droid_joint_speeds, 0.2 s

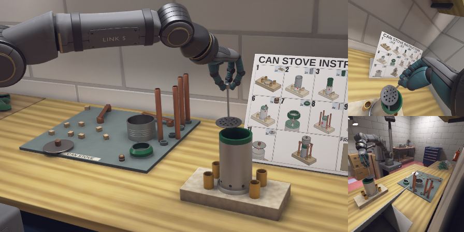R joints 70 38 22 55 15 45 -20, 469 -465 276, 31 5 -95, 75 -63 21, 2, tips 13 31 104, 18 44 105, 4 48 105. Torso joints 525. Base. Camera -417 -787 573, 83 43 -36, 44 -90 -5

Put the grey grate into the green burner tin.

[0.02, 0.06, -0.03, -0.01, 0.01, -0.07, -0.02, 1.00, 0.000, 0.000, 0.000, 0.000, 0.000, 0.000, 0.000, 0.000, 0.000, 0.000, 0.000, 0.000, 0.00]
